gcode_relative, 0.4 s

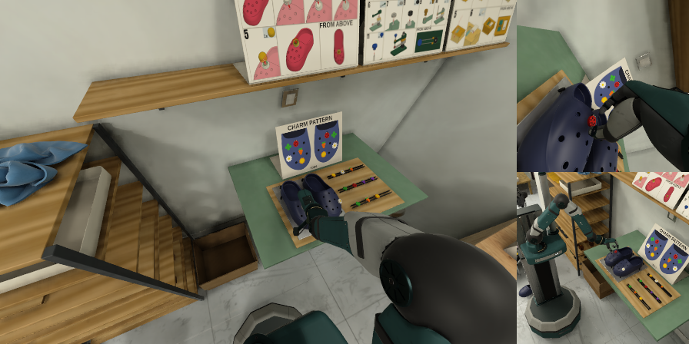R 292 539 955, 38 28 -88, 6 94 33, 19, tips 15 23 125, 15 69 126, 7 44 72. Base. Head 70 50. Camera -34 245 1618, 22 60 -77, 94 -34 0

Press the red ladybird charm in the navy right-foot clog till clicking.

G91 G1 X1.0 Y-0.1 Z-3.2 A0.0 B0.0 C0.0 S16.9
